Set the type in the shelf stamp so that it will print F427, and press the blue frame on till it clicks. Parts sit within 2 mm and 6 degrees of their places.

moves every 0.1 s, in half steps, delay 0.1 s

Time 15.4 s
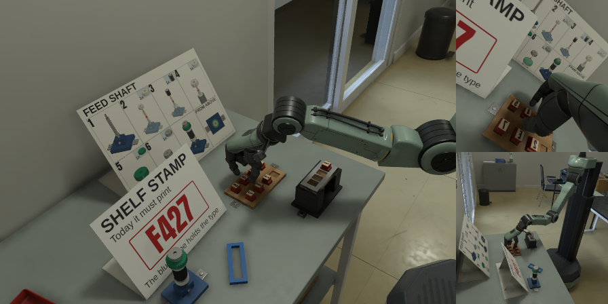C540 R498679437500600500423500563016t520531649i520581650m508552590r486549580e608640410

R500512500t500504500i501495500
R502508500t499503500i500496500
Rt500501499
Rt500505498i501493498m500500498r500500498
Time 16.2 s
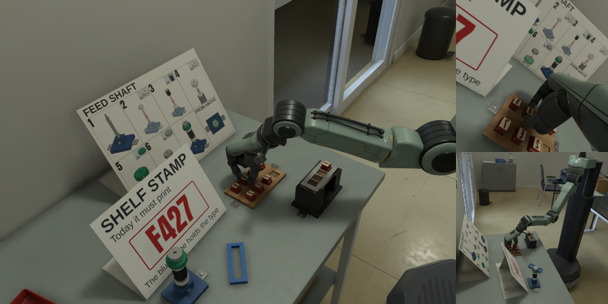C540 R498681437500600500423500563006t520537648i521572650m508552586r486549576e608641410

Rm500500497
hold
hold
R500486500
R500466500
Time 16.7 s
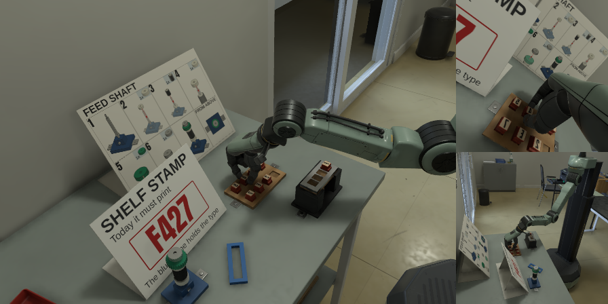C540 R498681437500600500423500563005t520538648i521572650m508552583r486550574e608641410

R504436500
R512416498498502502500t501506499i501494499m500501499r500500499
R530414497494502502500t501507498i501493498m500501498r500501498
R554428495490502500500t501508498i501492498m500501497r500501497
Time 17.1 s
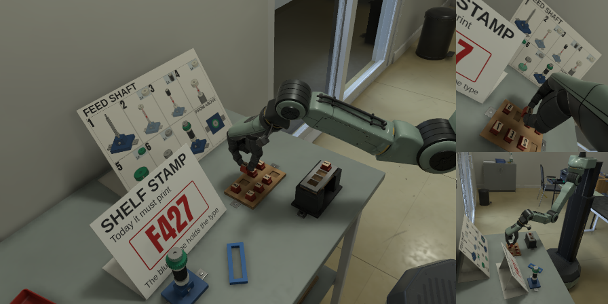C540 R500666437499600499423500564004t520539648i522571650m508553582r486550573e607640410

R578456494488502500500t501510497i501491497m500500497
R596482493488500502500t501511497i501490497m500500497r500501498
R604496493490502500500i502489497m500500497r500501498
R606500491490502500500
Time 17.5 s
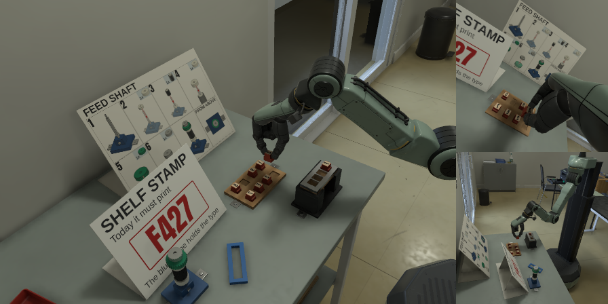C540 R519658435496600491424503565003t520540648i521571650m509553578r486551570e615646411

R602502485488502500500
R599504479488502500500
R585506466490500498500t501511497m500501499r500500499
R567510460494500498500
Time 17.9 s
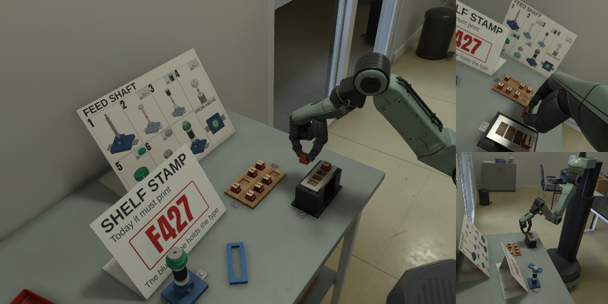C540 R541658431494598484425507566003t520540648i522570650m509553577r486552569e631655410

R541516469
R518522484
hold
R500504500
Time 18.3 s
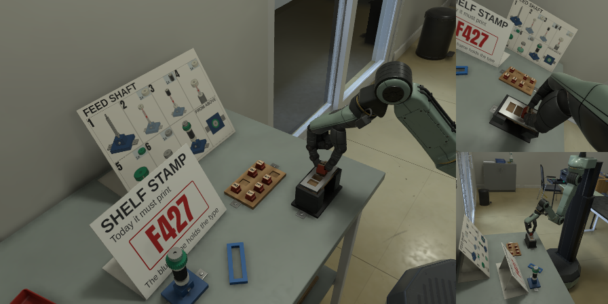C540 R549661425495598482425508566003t520540648i522570650m509554576r486551568e641659407

hold
hold
hold
R500502502498500500500t503511497r500500499
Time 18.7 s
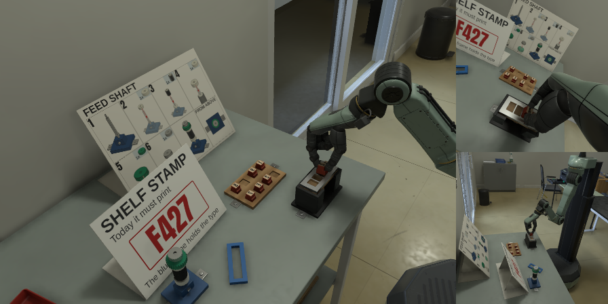C540 R548661425495598482425509566003t520540648i522570650m509554576r486551568e641659407

R502502506
R502504508
R500508508
R500510504504500498500
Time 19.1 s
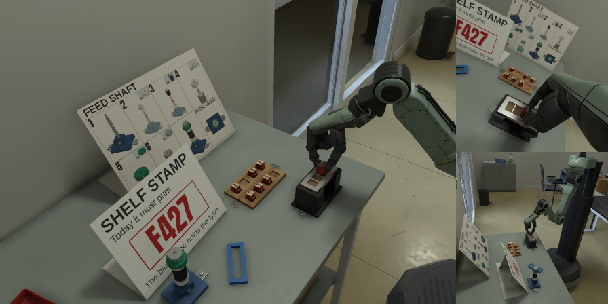C540 R549662426495598481425509565003t521540648i522570650m509554576r486551567e641659407

R500508494514500498500
R498508488524500499500
R498508488526500499500
R498508490522500499500t501510497
